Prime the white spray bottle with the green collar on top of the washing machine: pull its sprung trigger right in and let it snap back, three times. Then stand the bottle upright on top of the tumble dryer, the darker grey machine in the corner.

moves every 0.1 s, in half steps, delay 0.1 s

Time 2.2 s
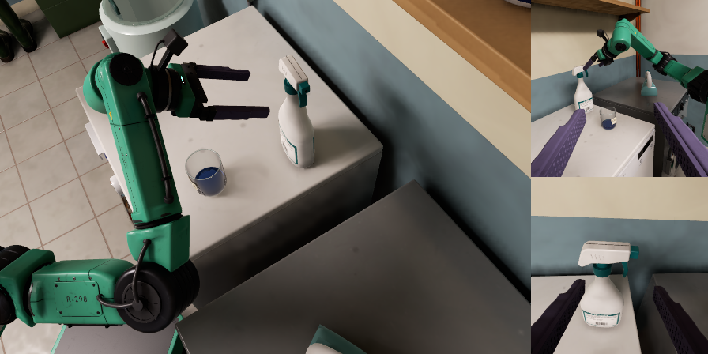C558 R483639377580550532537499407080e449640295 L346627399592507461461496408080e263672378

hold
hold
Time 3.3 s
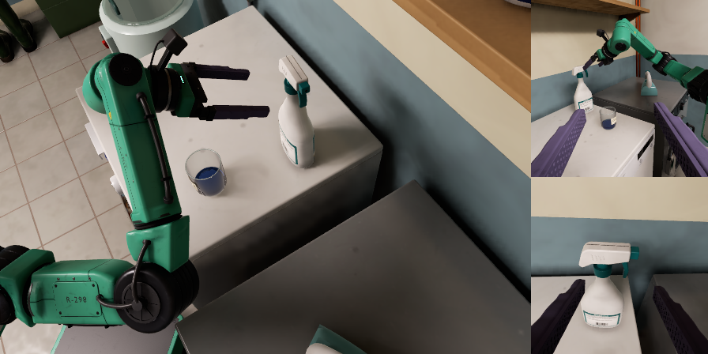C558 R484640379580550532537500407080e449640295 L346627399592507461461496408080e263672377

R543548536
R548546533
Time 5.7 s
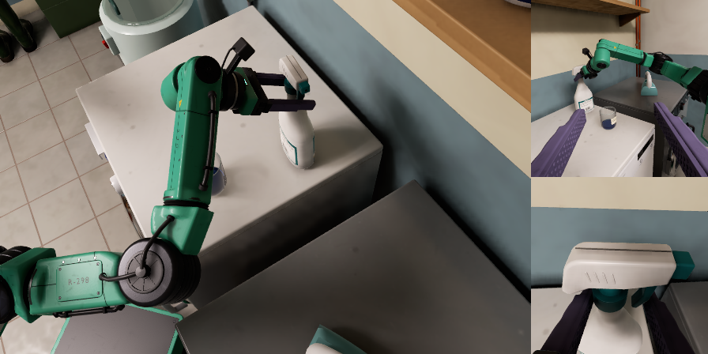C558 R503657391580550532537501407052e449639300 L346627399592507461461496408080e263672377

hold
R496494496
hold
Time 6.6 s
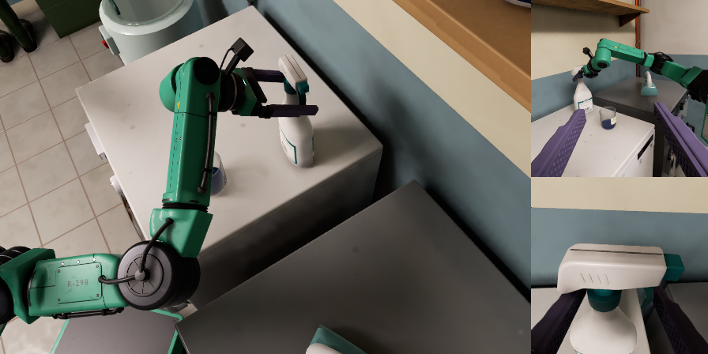C558 R503656390581550532537500407076e449639300 L346627399592507461461496408080e262672377

hold
hold
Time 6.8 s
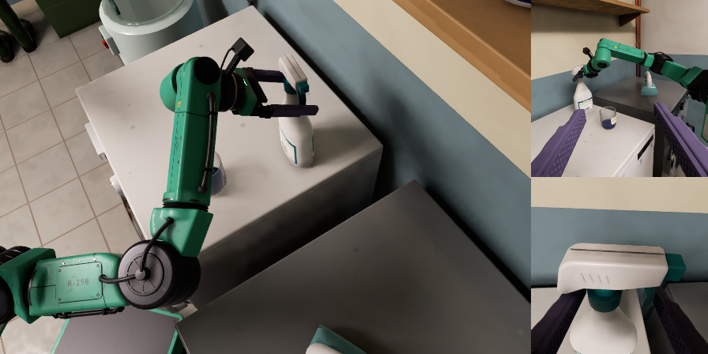C558 R503656390581550532537500407076e449639300 L346627399592507461461496408080e263672377

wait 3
R500500497
hold
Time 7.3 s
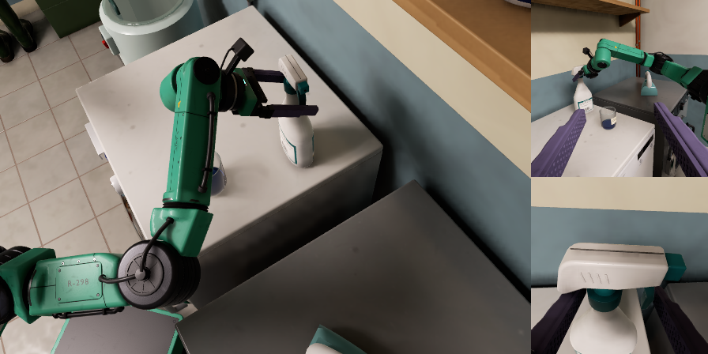C558 R503656390581550532537500407076e449639300 L346627399592507461461496408080e263672377

hold
R499498499
hold
R497498500500500500460
R496498501
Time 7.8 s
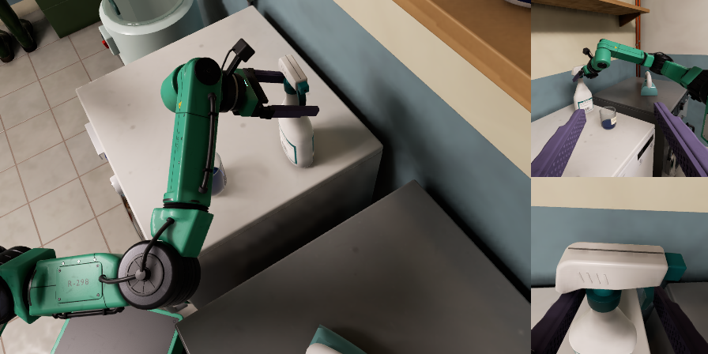C558 R504656390581550532537500407076e449639300 L346627399592507461461496408080e263672377

R496498504
hold
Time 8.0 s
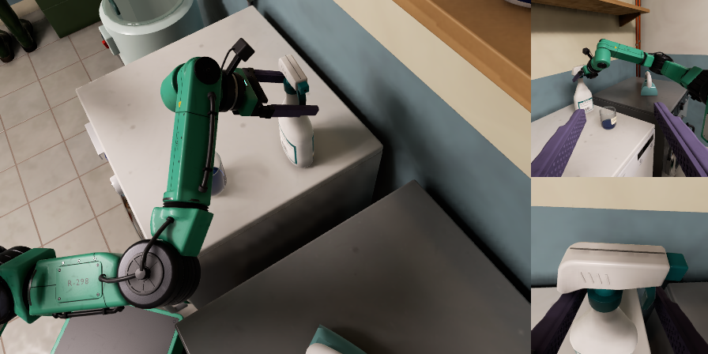C558 R503657391580550532537500407053e449639300 L346627399592507461461496408080e263672377

hold
hold
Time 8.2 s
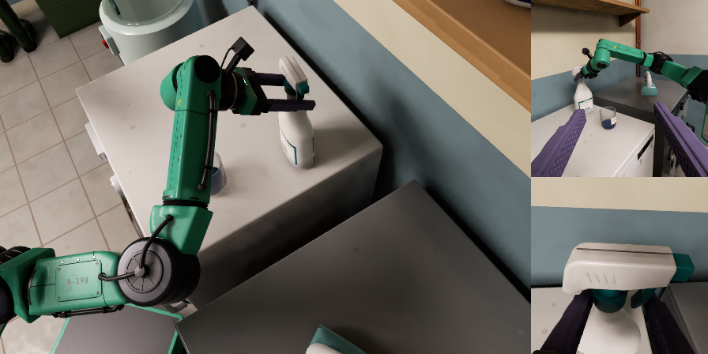C558 R503657391580550532537500407053e449639300 L346627399592507461461496408080e263672377

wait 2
R499498496500500500523
R501498493
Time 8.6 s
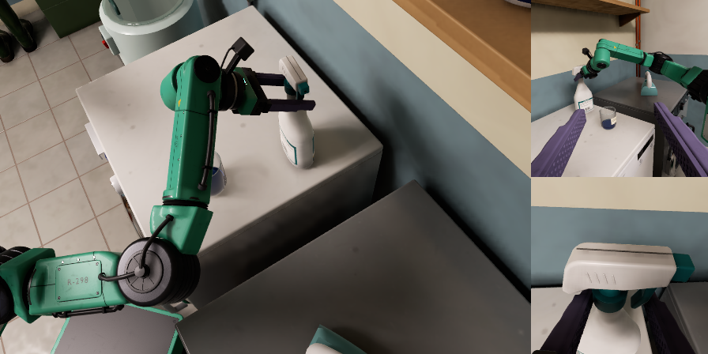C558 R503657391581550532537500407055e449639300 L346627399592507461461496408080e263672377

hold
R499498496
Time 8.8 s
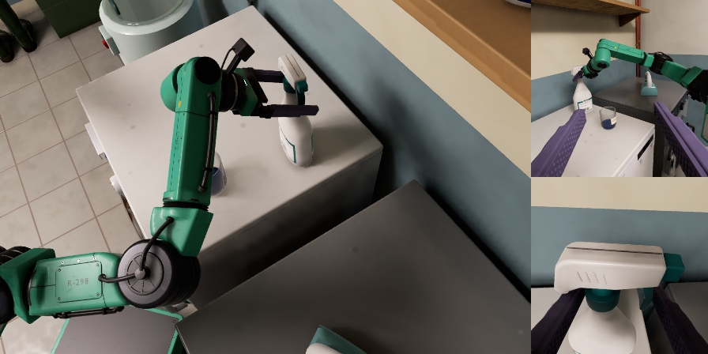C558 R504657390580550532537500407076e449639300 L346627399592507461461496408080e263672377

hold
hold
hold
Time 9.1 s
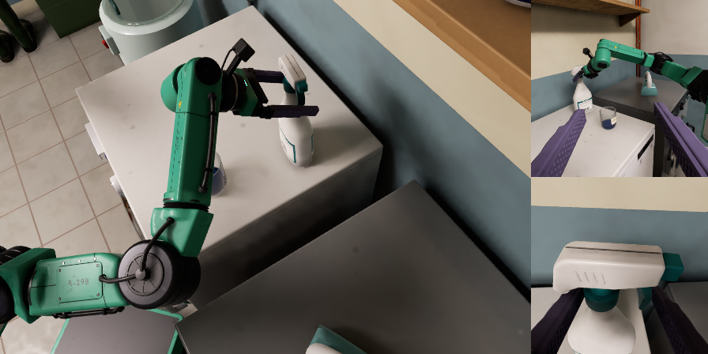C558 R503656390580550532537500407076e449639300 L346627399592507461461496408080e263672377

hold
R497498503500500500460
R496498504
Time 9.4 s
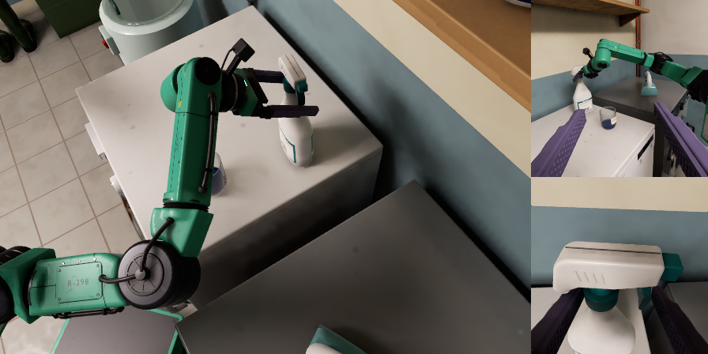C558 R503656391580550532537500407074e449639300 L346627399592507461461496408080e263672377

hold
hold
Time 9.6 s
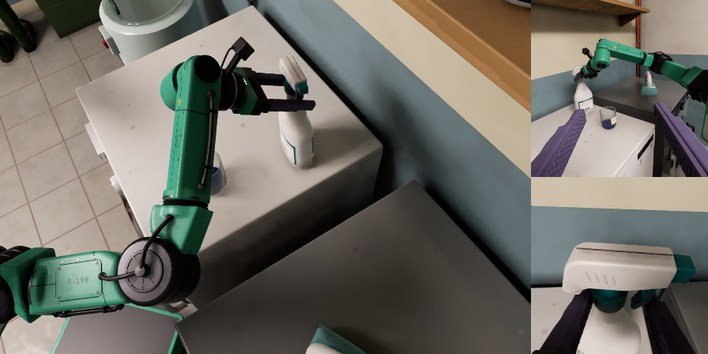C558 R503657391580550532537500407053e449639300 L346627399592507461461496408080e262672377

R499496499
hold
hold
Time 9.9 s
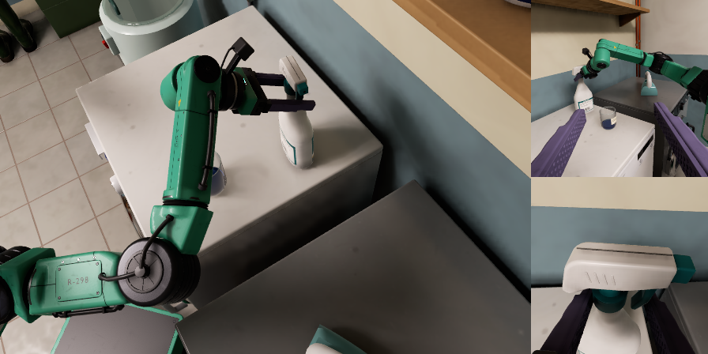C558 R503657391580550532537500407052e449639301 L346627399592507461461496408080e263672377

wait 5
R499496496501500499523
R500496492
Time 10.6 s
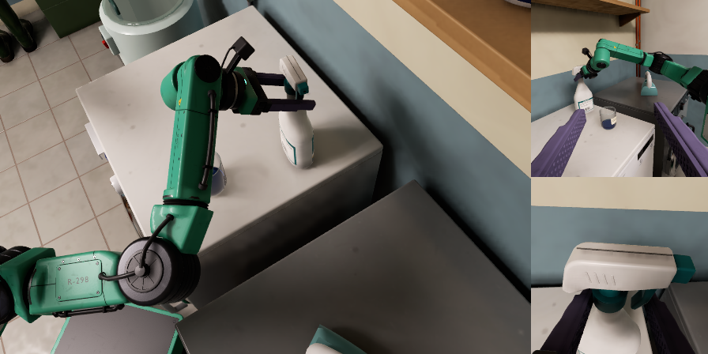C558 R503657391580550532537500407052e449639301 L346627399592507461461496408080e263672377

hold
hold
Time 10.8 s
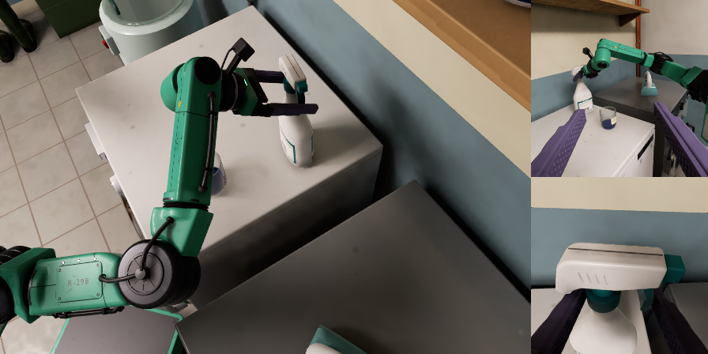C558 R503656390581550532537500407075e449639300 L346627399592507461461496408080e263672377

hold
hold
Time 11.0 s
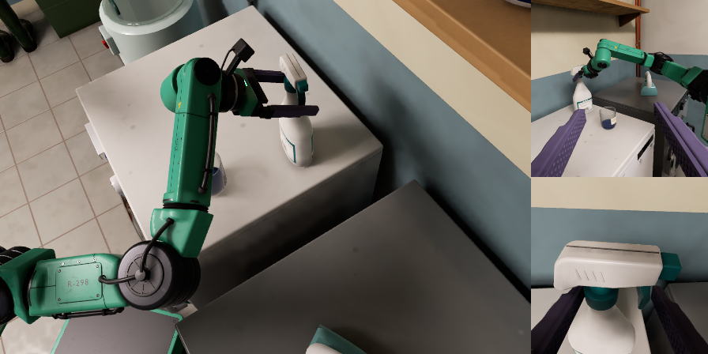C558 R503656390581550532537500407075e449639300 L346627399592507461461496408080e263672377

hold
hold
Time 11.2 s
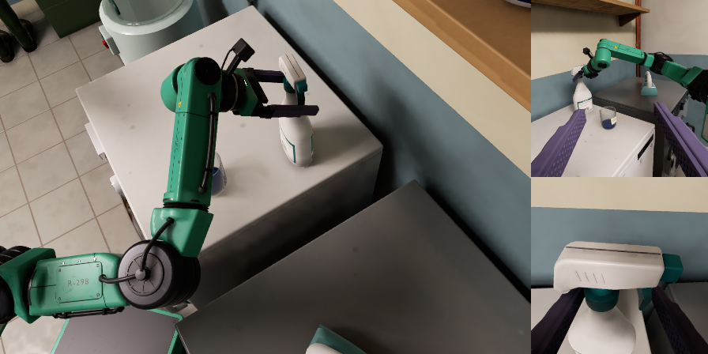C558 R504656390581550532537500407075e449639300 L346627399592507461461496408080e263672377

R494518497
R490534502
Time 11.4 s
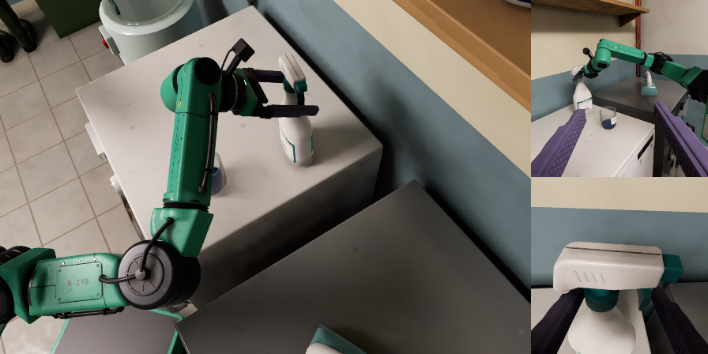C558 R503658390581550532537500407075e449640299 L346627399592507461461496408080e263672377

R486530514
R485512524
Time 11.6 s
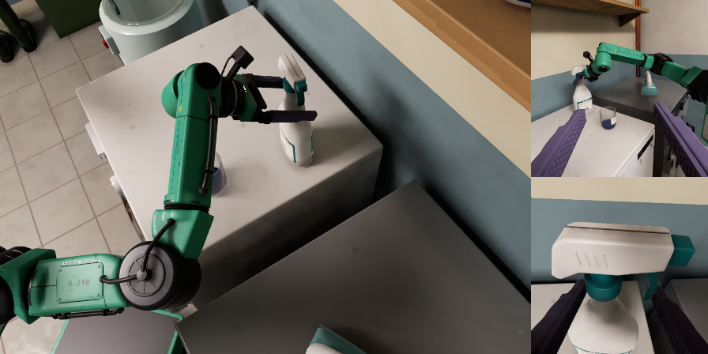C558 R502662392581550532537500407075e449640300 L346627399592507461461496408080e263672377

R490500518
R494498506
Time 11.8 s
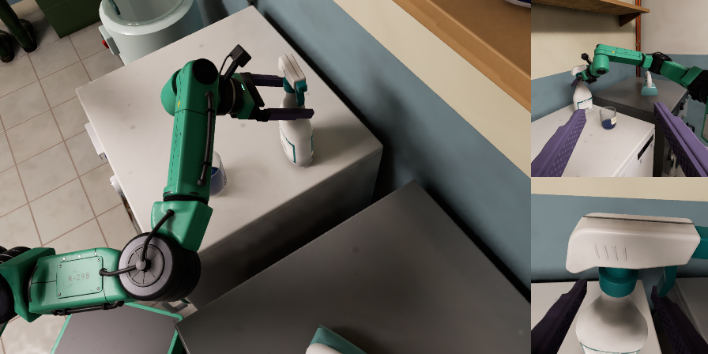C558 R501662394581550532537500407075e449639302 L346627399592507461461496408080e263672377

hold
hold
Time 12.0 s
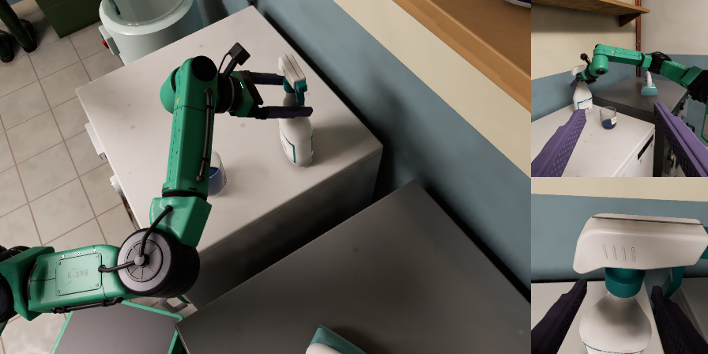C558 R501662394581550532537500407075e449638303 L346627399592507461461496408080e263672377

hold
hold
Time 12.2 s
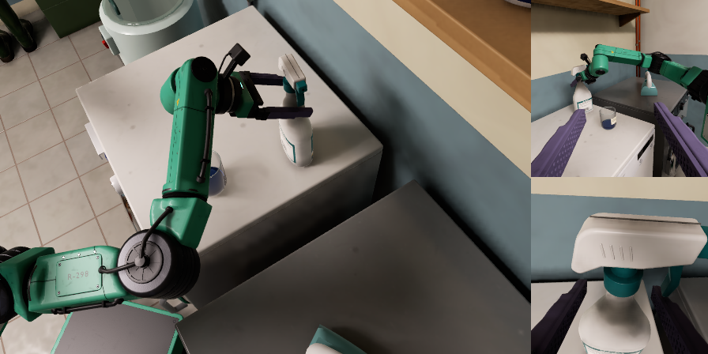C558 R501662394581550532537500407075e449638303 L346627399592507461461496408080e262672377

R499498499500500500470
hold
hold
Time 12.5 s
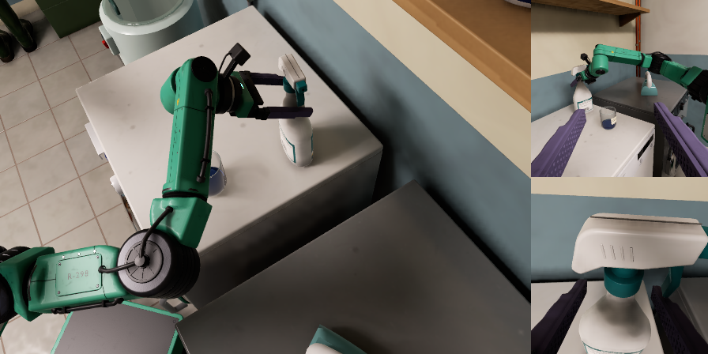C558 R501662394581550532537500407052e449638303 L346627399592507461461496408080e263672377

hold
R499490499
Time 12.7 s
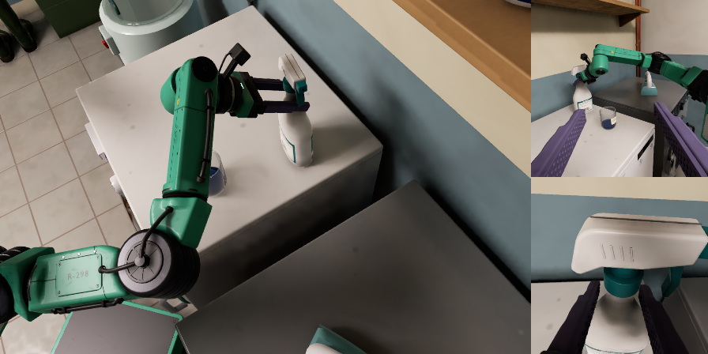C558 R501662394581550532537500407045e449638303 L346627399592507461461496408080e263672377

R499478499
R497476497
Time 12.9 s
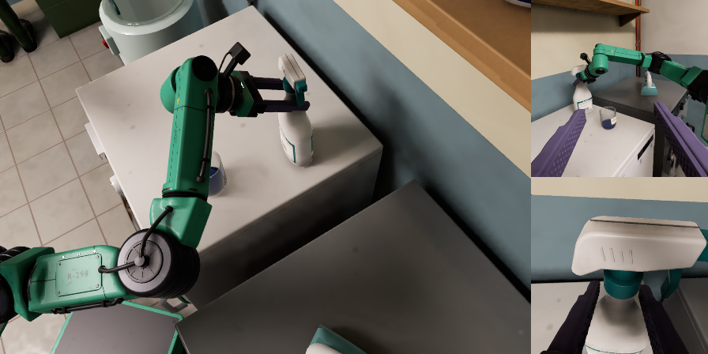C558 R501660394581550532537500407045e449638303 L346627399592507461461496408080e263672377

hold
hold
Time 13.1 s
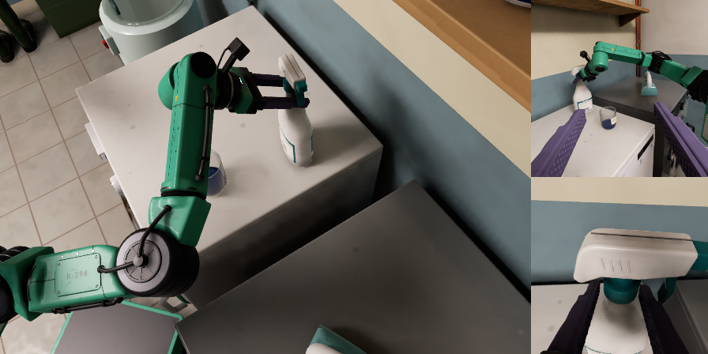C558 R501659394580550532537500407045e449637303 L346627399592507461461496408080e263672377

hold
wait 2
R499498499500500500470
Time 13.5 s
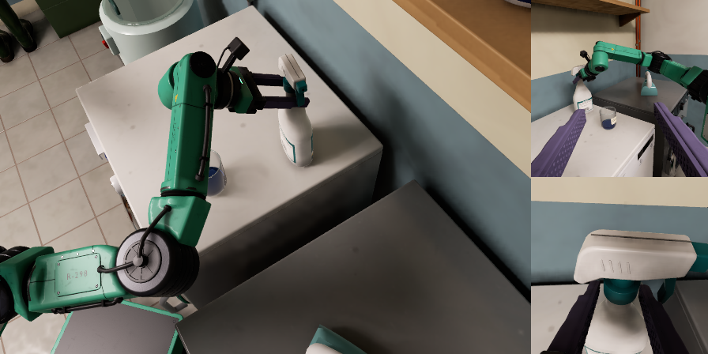C558 R501659394581550532537500407045e449637303 L346627399592507461461496408080e263672377

hold
hold
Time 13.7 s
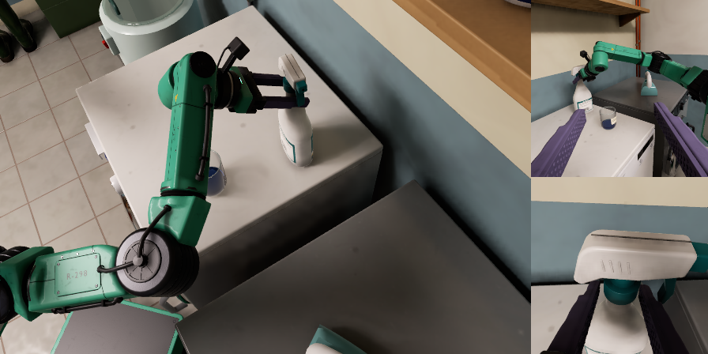C558 R501659394580550532537500407030e449637303 L346627399592507461461496408080e263672377

hold
R497486497
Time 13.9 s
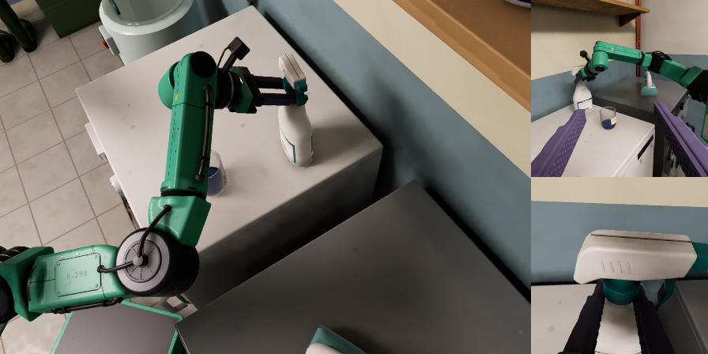C558 R501659394580550532537500407030e449637303 L346627399592507461461496408080e263672377

R499464496
R501446490
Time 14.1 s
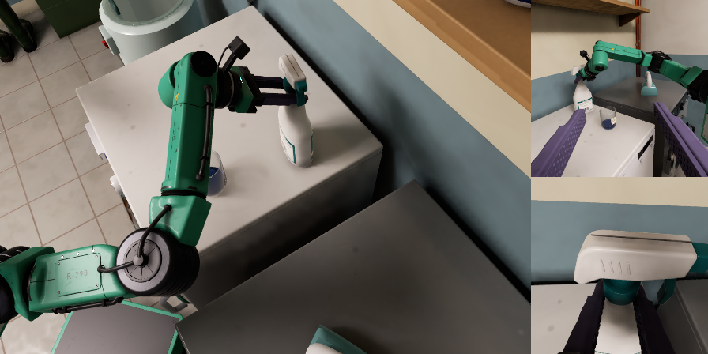C558 R501658394580551532537499407030e449637303 L346627399592507461461496408080e263672377

R504442479
R504452476
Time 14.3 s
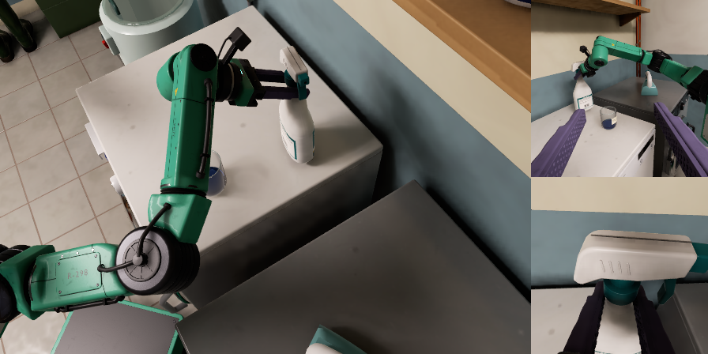C558 R502652392580551532537500407030e449636302 L346627399592507461461496408080e262672377

R500472486
hold
